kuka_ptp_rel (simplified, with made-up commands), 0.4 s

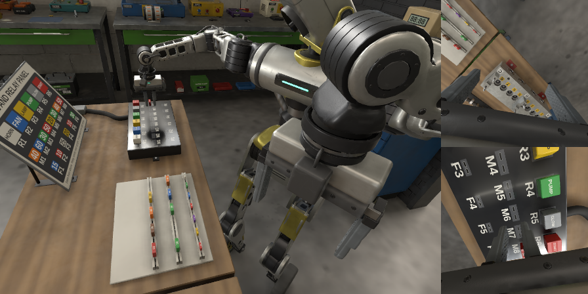R joints 99 127 -110 96 -97 78 -86, 123 -627 77, -1 0 -100, 83 -55 0, 22. L joints 122 37 -99 85 -66 102 -132, 464 192 368, 0 0 -100, 0 100 0, 110. Torso joints 430. Base. Camera 695 229 634, -62 -48 -62, -65 75 8

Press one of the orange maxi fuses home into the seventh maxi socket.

R: PTP_REL {A1 -0.76, A2 -4.15, A3 -2.79, A4 19.17, A5 -4.09, A6 -0.16, A7 23.71}
L: PTP_REL {A1 0.08, A2 -0.04, A3 0.03, A4 -0.09, A5 0.05, A6 0.10, A7 -0.03}
SET_torso({t1 -0.9})
